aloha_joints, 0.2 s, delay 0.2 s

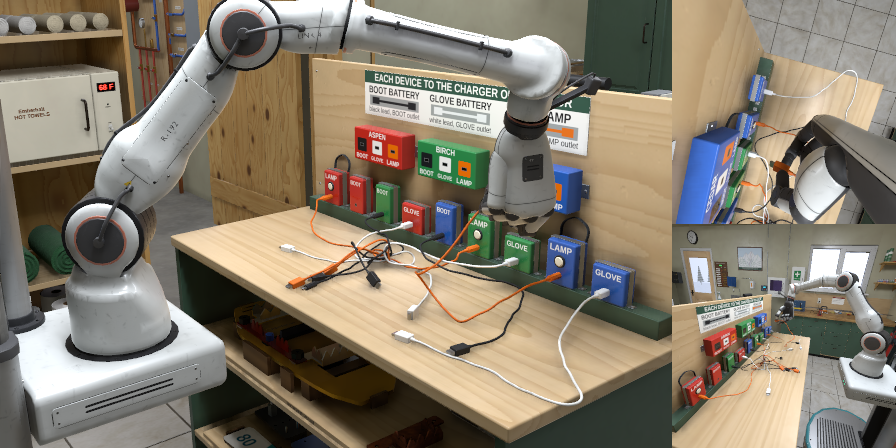R joints 34 32 73 -5 94 44, 669 -226 196, 35 79 -51, -14 -50 -86, 0, tips 26 53 154, 26 80 156, 9 64 89, -15 61 80, -31 59 72. Torso joints 517. Base. Camera -312 -1111 570, 55 78 -30, 81 -58 -2
[0.599, 0.550, 1.267, -0.091, 1.636, 0.761, 0.00, 0.026, 0.053, 0.154, 0.026, 0.080, 0.156, 0.009, 0.064, 0.089, -0.015, 0.061, 0.080, -0.031, 0.059, 0.072, 0.517, 0.000, 0.000, 0.000]

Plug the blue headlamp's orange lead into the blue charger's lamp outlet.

[0.681, 0.688, 1.145, 0.052, 1.861, 0.641, 0.00, 0.030, 0.076, 0.141, 0.030, 0.059, 0.144, 0.009, 0.064, 0.089, -0.015, 0.061, 0.079, -0.031, 0.059, 0.072, 0.517, 0.000, 0.000, 0.000]
